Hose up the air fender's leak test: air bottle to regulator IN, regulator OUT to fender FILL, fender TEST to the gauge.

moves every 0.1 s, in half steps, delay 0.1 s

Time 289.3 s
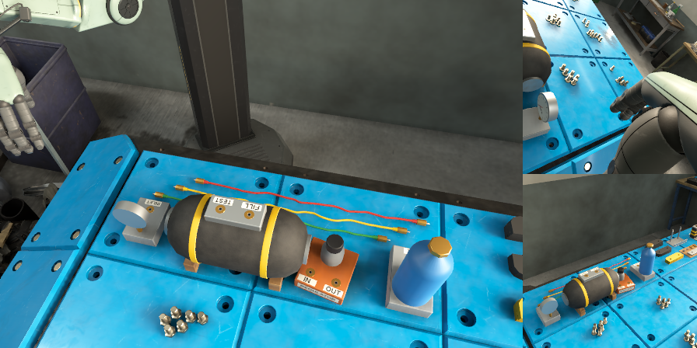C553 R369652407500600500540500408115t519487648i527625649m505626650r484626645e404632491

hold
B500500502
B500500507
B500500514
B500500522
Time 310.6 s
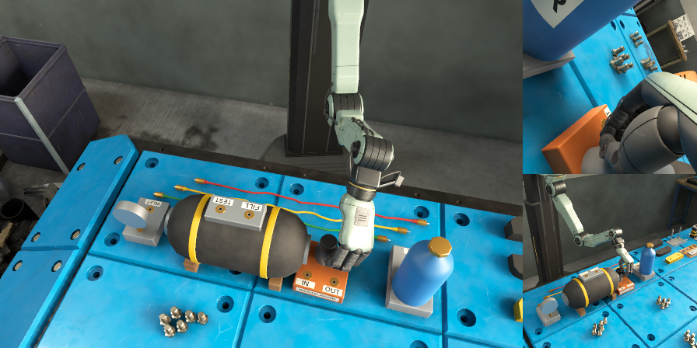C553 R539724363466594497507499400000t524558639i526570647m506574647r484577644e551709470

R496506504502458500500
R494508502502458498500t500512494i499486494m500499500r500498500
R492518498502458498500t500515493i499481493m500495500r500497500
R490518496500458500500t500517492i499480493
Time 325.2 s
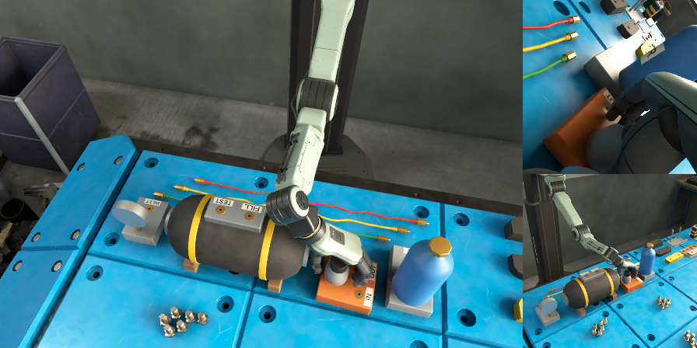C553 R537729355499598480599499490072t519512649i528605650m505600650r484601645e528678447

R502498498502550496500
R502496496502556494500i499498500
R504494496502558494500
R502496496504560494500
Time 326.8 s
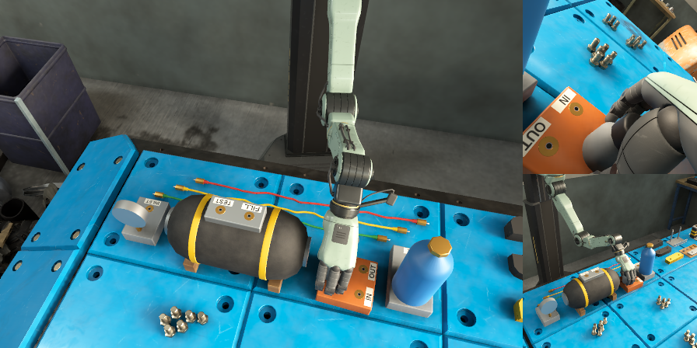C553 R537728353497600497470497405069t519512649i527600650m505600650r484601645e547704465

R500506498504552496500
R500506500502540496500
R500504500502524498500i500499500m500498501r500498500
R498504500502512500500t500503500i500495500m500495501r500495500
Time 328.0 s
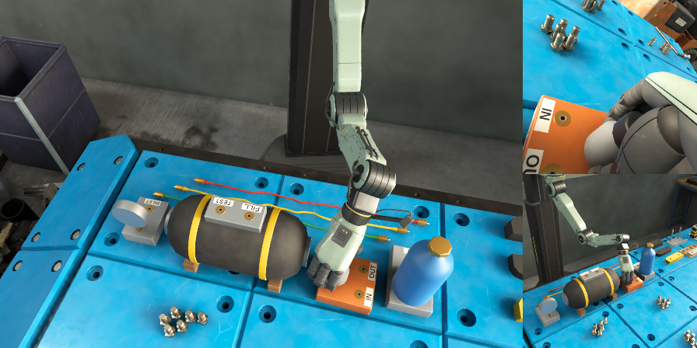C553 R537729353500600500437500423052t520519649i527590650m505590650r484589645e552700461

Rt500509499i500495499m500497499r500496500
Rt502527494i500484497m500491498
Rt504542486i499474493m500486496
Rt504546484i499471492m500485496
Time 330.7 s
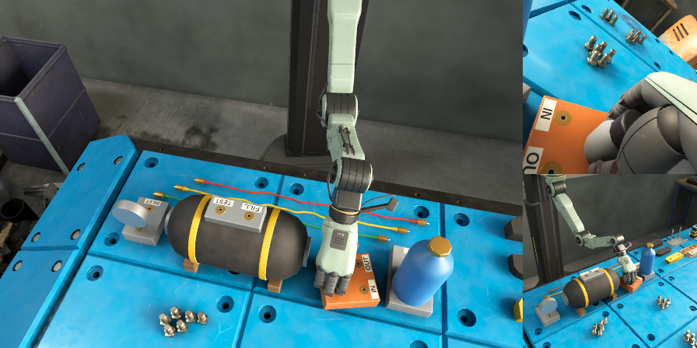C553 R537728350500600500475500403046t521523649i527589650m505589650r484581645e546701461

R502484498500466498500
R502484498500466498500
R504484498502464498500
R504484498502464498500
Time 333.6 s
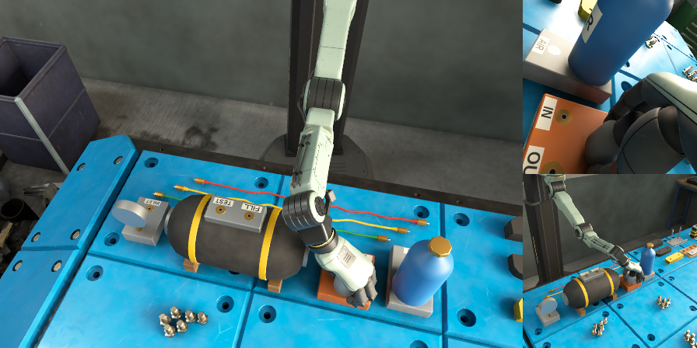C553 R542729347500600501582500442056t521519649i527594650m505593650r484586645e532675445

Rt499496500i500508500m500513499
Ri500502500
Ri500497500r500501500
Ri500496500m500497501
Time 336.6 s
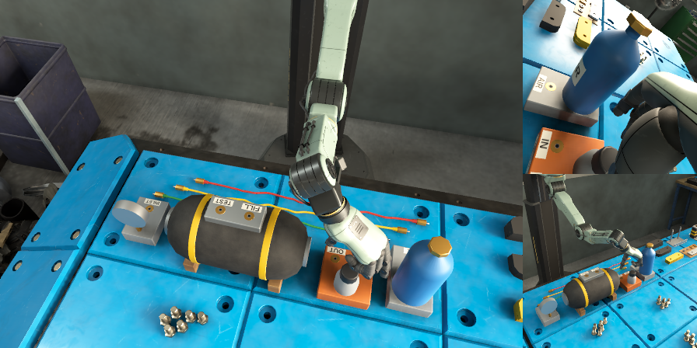C553 R545707352500600501582501442081t519488648i520624648m508553598r486548592e533676445

Rm500500495r500501496
hold
hold
hold
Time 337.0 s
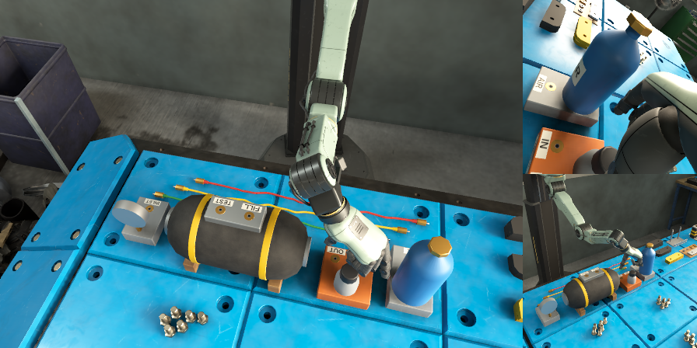C553 R545707352500600501582501442083t519487647i520625648m508552590r486549579e533676445

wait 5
R506502508502506500500t500507502i500493502
R513504520504512500500t500510502i500489502
R523508537508520502500t500512501i500487501
R530512551510528502500t500511500i500489500
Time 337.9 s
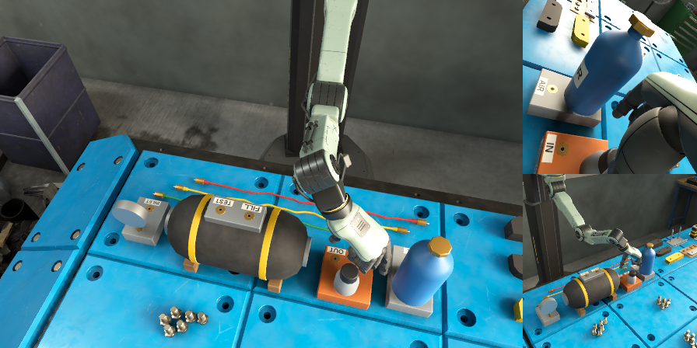C553 R547707355500600503578502437071t519494649i520616650m508552590r486549579e534680447

R536516561512536502500t500509499i500490499
R542516567514542502500t500509499i500490498
R544516568512546502500t500508499i500489493
R544518566508546500500t500509494i500490487
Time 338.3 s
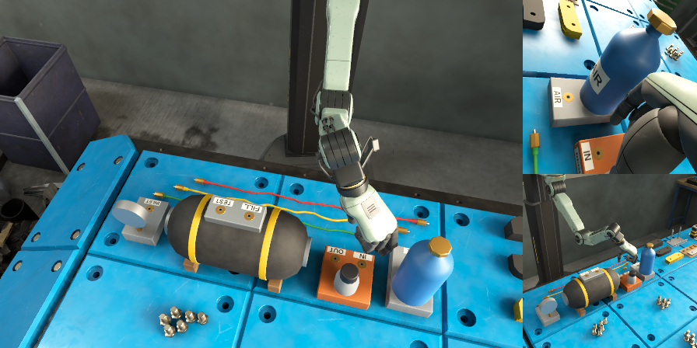C553 R555710369500599511556509418051t519507648i520602649m508552590r486549579e541695456

R542518561506548498500t501511487i502491484
R542518557504548498500t502511483i502491488
R540520553500548496500t502508486i502491494
R540520549496548494500t501508492i501490498
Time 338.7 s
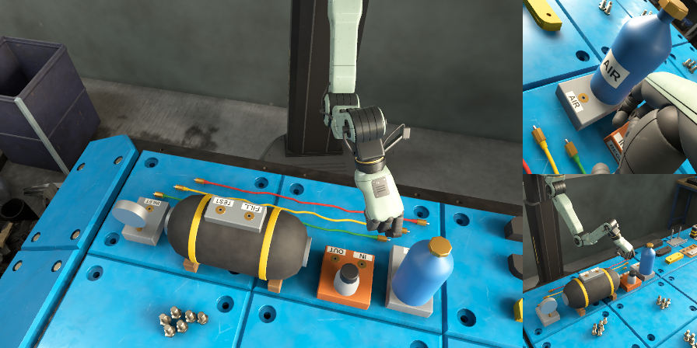C553 R565714383506599513522511403031t521521634i522589631m508552590r486549579e549708469

R538518545494548490500t501509497i501494499
R539518541492546488500t501509499i501495500
R537518537488546488500t500506500i500497500
R537520537486544486500t500501500i500497500
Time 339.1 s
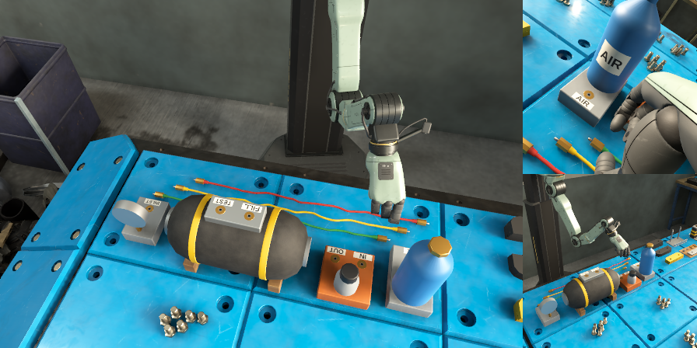C553 R574718392517598502486505401016t522531629i523580631m508552590r486549579e556718483

R543522535486540486500t500501500
R549528534486536486500t500502500
R555538528488528488500t500500499i500498499m500500499
R559546520492518492500t500504498i501494498m500500497r500500498
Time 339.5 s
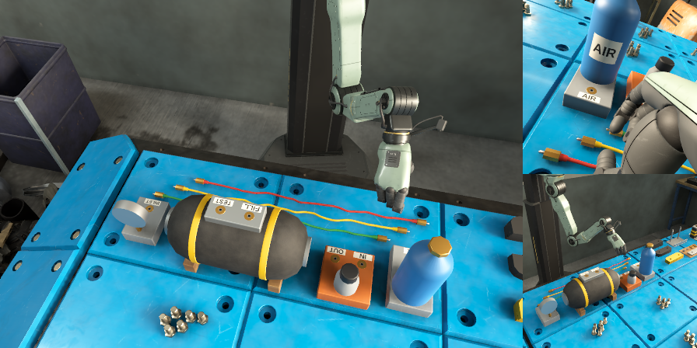C553 R584724399526595485457497410013t522533629i523578630m508552590r486549579e560725499

R552550510496510496500t500501500i500500501m500501500r500500501
R538552501498504498500t500504499i500498499m500500499r500500499
R522542499t500500501i500503501m500500502r500500501
R508528498500500498500i500502500
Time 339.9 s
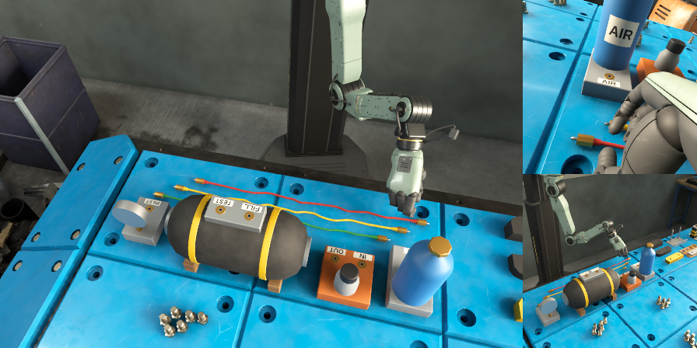C553 R594735401528594480451496413009t522536628i524576630m508553588r486549579e561727508

R502512500m500500501
R500504500
hold
hold
R502506494
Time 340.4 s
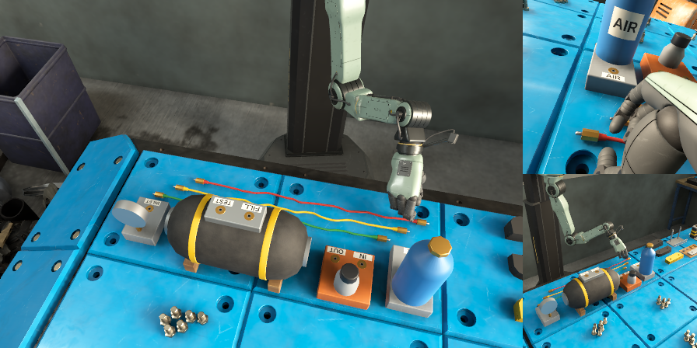C553 R595737401528594480451496413011t522535629i524578630m508552590r486549579e561728510

R506512486
R513520480
R515526476
R511526480500502500500
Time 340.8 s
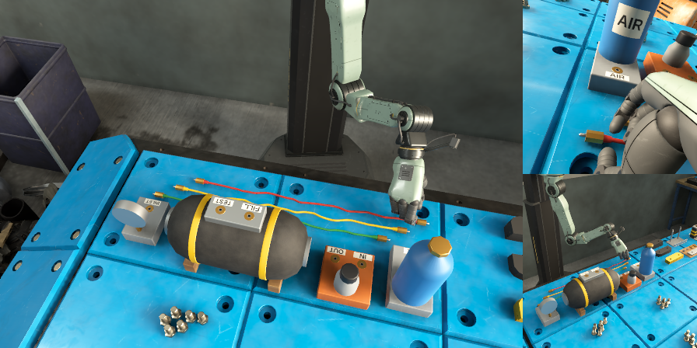C553 R597740398528594480451497413011t522535629i524578630m508552590r486549579e562727509

R506522488
R504516496
R502510498
hold
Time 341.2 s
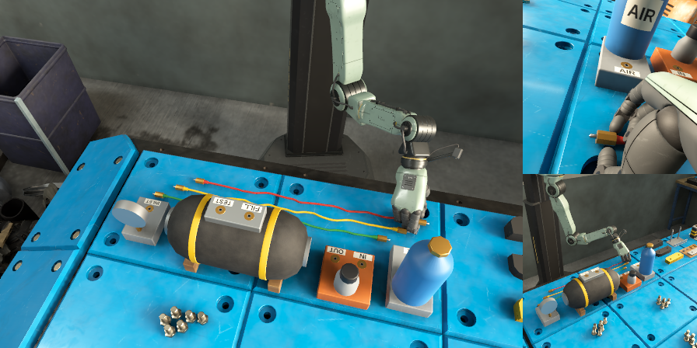C553 R598745395528594480450497413011t522535628i524578630m508552590r486549579e562727507

Rt500499501
Rt500501501i500499500
Rt499504501i500495500
hold
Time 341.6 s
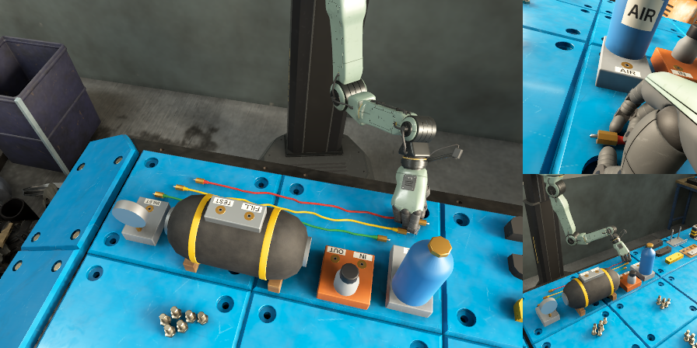C553 R598745395528594480450496413010t523536628i524578630m508552590r486549579e562727507

Ri500495500
Rt499498501i500498500
Rt500499499i501497498m500500499r500500499
Rt500503498i501494497m500500496r500500496
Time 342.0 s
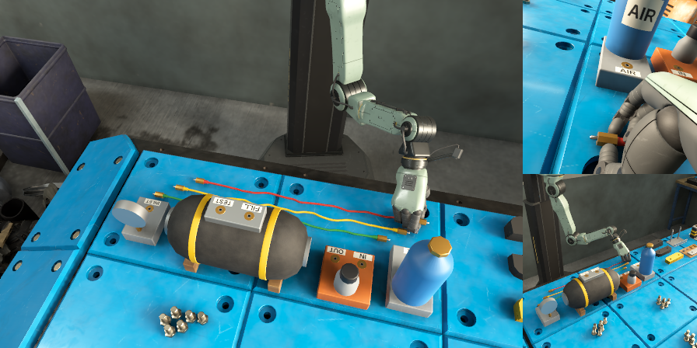C553 R599745395528594480450496413004t523540628i524574631m508552590r486549579e562727507

Rt501507497i502491495
Ri501493497m500500496r500500496
Rt500509497i501492497m500500496r500500497
Rm500500496r500500497
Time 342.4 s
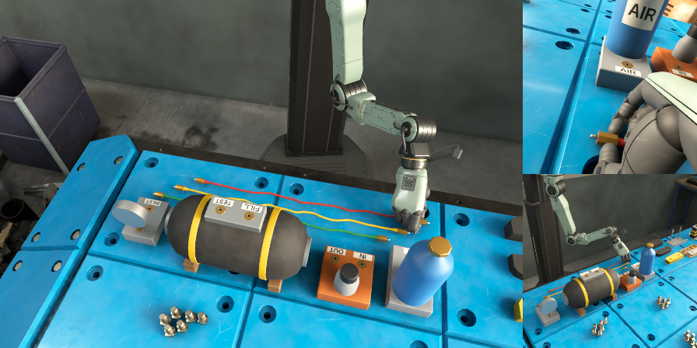C553 R598745395528594480450497413003t523540627i525571629m508552585r486549575e562727507

Rm500500496r500501497
Ri501492497m500500496r500501497
Rt501511496i502490496m500500496r500501497
R498498504t501513495i502488495m500500497r500501497
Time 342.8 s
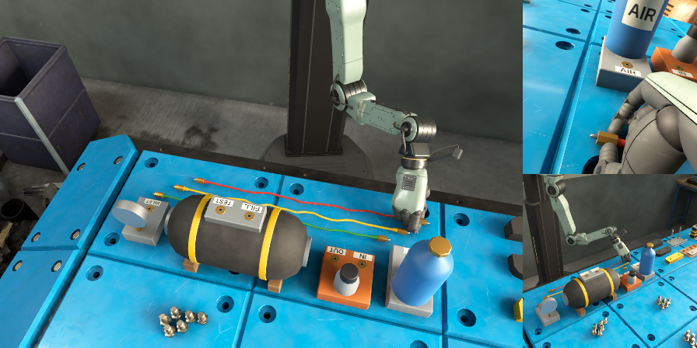C553 R598745395528594480450497413002t523540627i524571629m508553580r486550572e562727507

R496492506m500501497r500501497
R494484506498496502500r500501498
R492476506498490506500t500508497i501493497m500501498r500501498
R490474500498480512500t500506498i501494498r500501499
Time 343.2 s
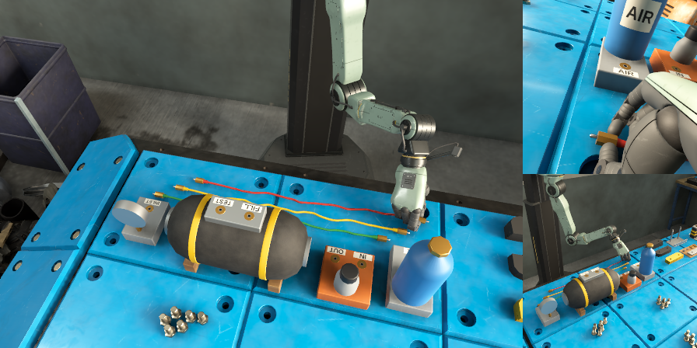C553 R598743396528594480452496413002t523541628i524570630m508553576r486551568e562727508

R490476494497470516500
R492480486495462520500
R493484480493458524500t501508496i502493496
R493486480491456526500t501510495i502491496
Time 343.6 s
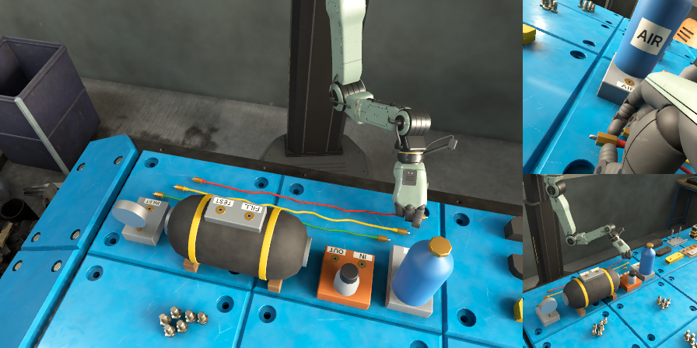C553 R595738395521596483472489405003t523540629i524571631m508554575r486552567e561727506

R495486480489456526500t501511495i502490495
R495486480487458528500t501512494i501489495
R493486480485460528500t502514493i502488494
R495486480485460528500i502487494
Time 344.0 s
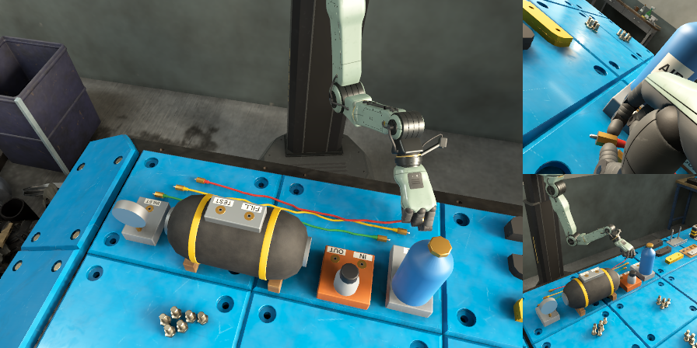C553 R593735390506598480508479403002t523540628i525570630m508554575r486552567e560726503

R495486480483460527500t501515493
R495486480481462527500
R493486480479462529500
R493486480477464531500
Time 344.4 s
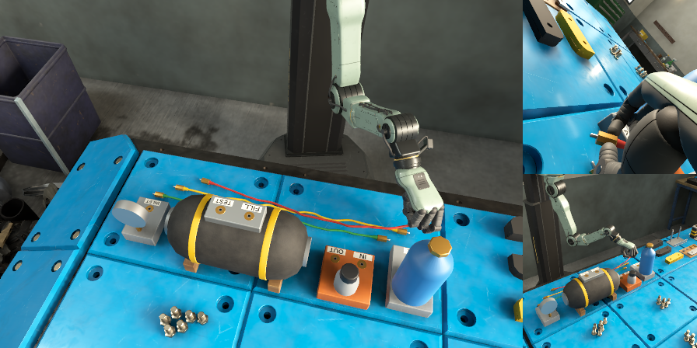C553 R592732385493594467542473413002t523541628i524570630m508554575r486552567e559726501

R495486480477466531500
R495488482477468531500
R493486480475468531500
R493486480473470531500
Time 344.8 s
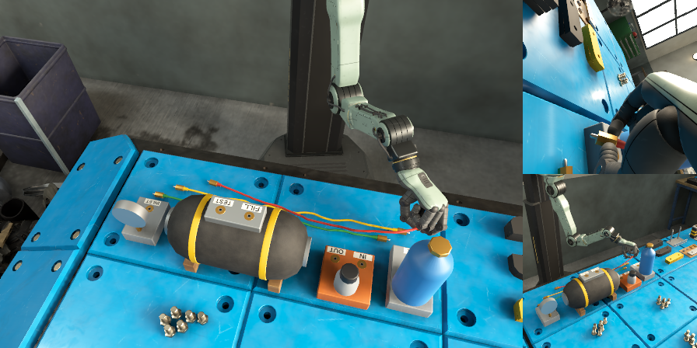C553 R590729379483584448569473433002t523541628i524570631m508554575r486552567e558726501

R495486480471472531500
R495488482469474533500
R493488482469476535500t501513493i502488494
R493488480469478535500t502515492i503487493
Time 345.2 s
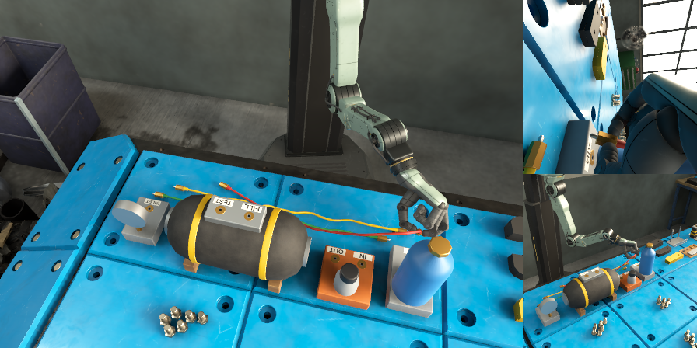C553 R588725374478565427588481456002t523541628i524570631m508554575r486552567e557726503

R493488478469480533500t501511495i502490496
R493494476473484527500t500507497i501494498
R491500472481488521500
R491504468488494514500
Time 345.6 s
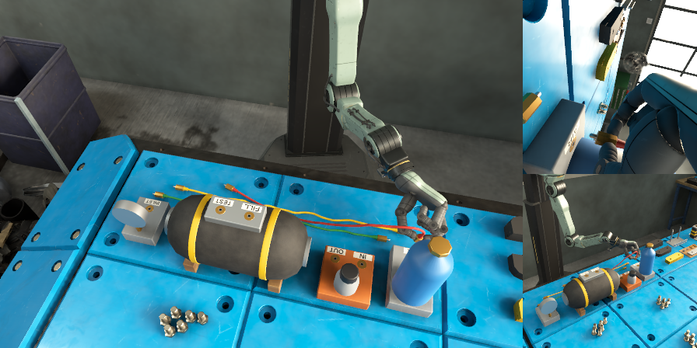C553 R587722368477541412596495472002t523541628i525571631m508554575r486552567e556727504

R493508468494498506500
R495510476498498502500
R496506486t500508496i501493496
Rt500507497
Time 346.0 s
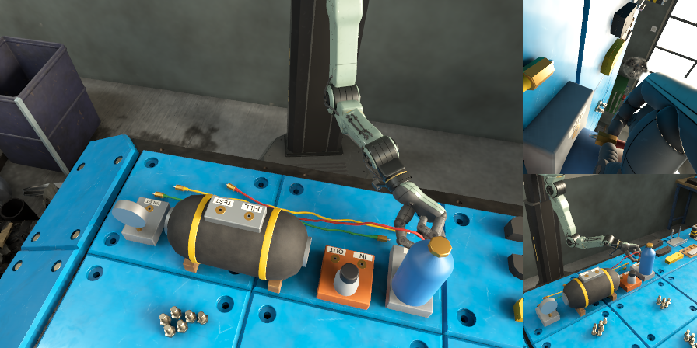C553 R585723361477534409597500476003t523540629i524571631m508554575r486552567e556725500

R500500500
Ri501494497
hold
hold
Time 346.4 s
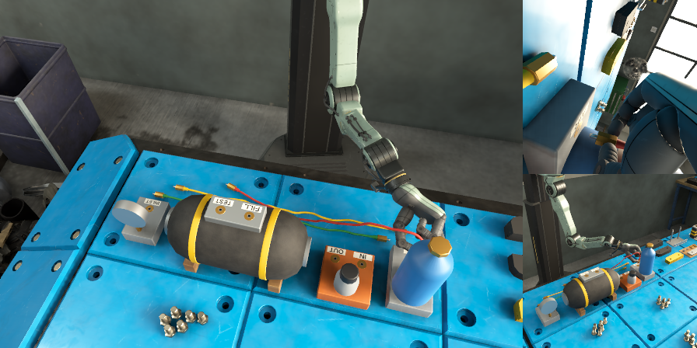C553 R585723361477534409597500476003t523540629i524571631m508554575r486552567e556725499

hold
R500506500498500494500
R500512498494500488500
R498514498492500488500
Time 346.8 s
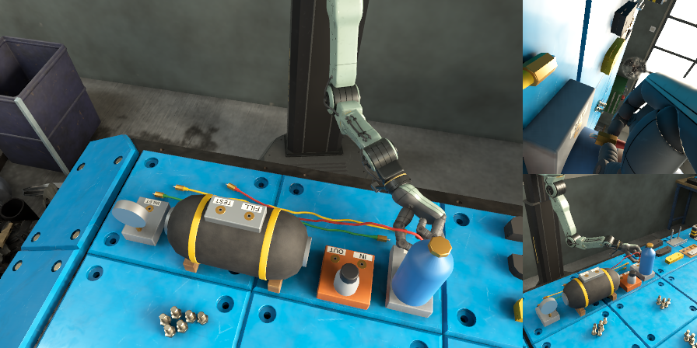C553 R585723361478534409597498476003t523540629i524571631m508554575r486552567e556725500

R498510498492500488500t500509496i501492497
R498506498496500492500t500510495i502491496
R498502500t500512494i502489495
Rt500511495i502490495
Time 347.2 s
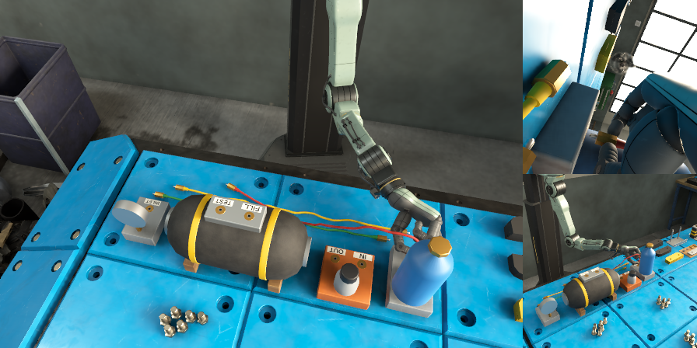C553 R585726360481532407596488476002t523541629i524571631m508554575r486552567e555726502

Rt500507497i501494497
hold
R500502500498500498500
R500504498496500496500
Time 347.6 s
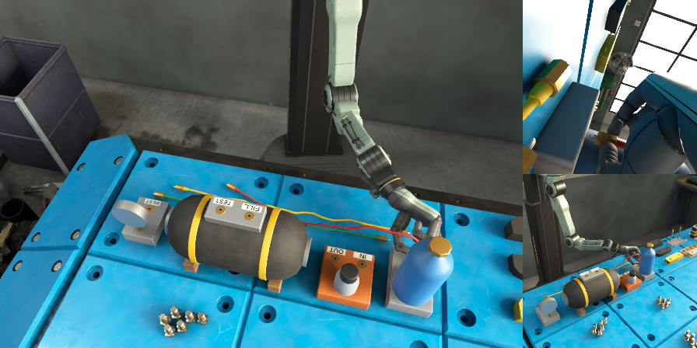C553 R585726360481532407596488476003t523541629i524571631m508554575r486552567e555726502

R500508498
R500508500
R500506500
R500506500
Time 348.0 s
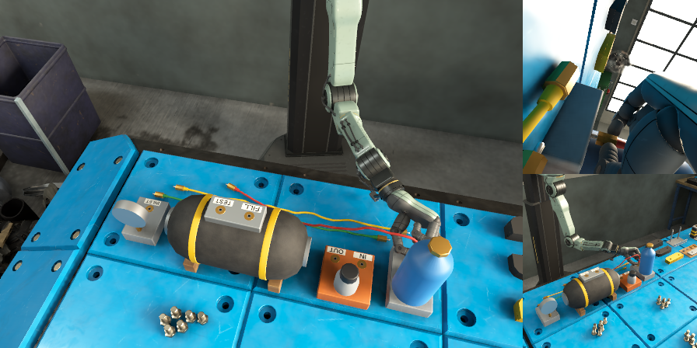C553 R585727360481530407596486476003t523541628i524571631m508554575r486552567e555726503

R500506500i501492496
Rt501509496i502491496
Rt501511495i502490495
Rt501512494i502488494
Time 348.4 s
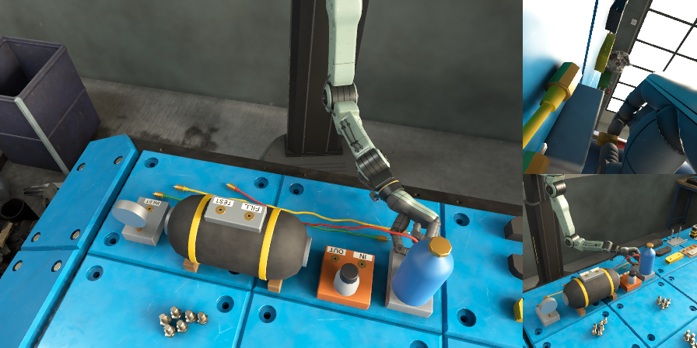C553 R585728360481530407596486476002t522541628i524571631m508554575r486552567e555726503

Rt502513493i502487493
Rt502514493i503486493
R500504500502500500500
R500504500510500498500t502513494i502488494
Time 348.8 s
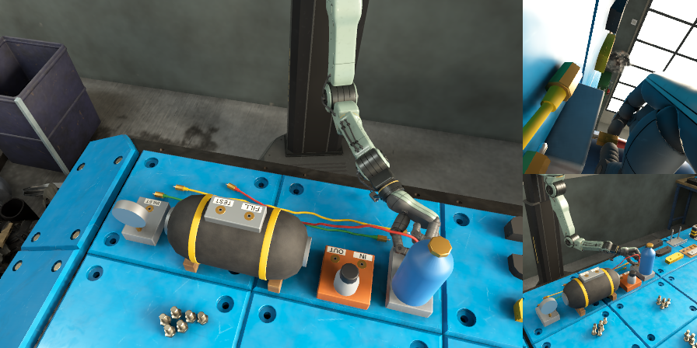C553 R585728360481531407596486476002t522541628i525571631m508554575r486552567e555726503

R500504500518500497500t502512494
R500502498520500497500t502511494
R500502498518500497500i502489495
R500504500512500498500i502490495
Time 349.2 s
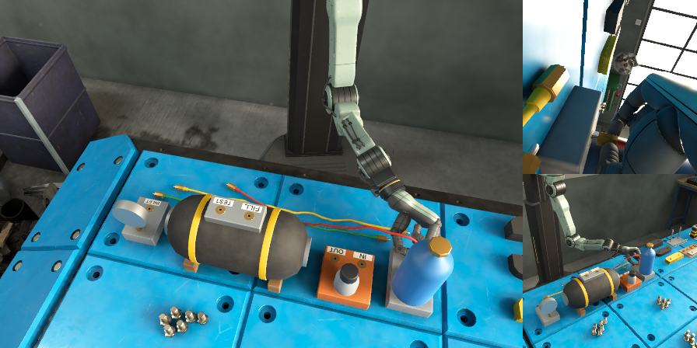C553 R585728360482542411596487475002t522541628i524570631m508554575r486552567e555725500

Rt502511495
hold
hold
R502508500500512498500t502513493i502488494m500500501r500500501
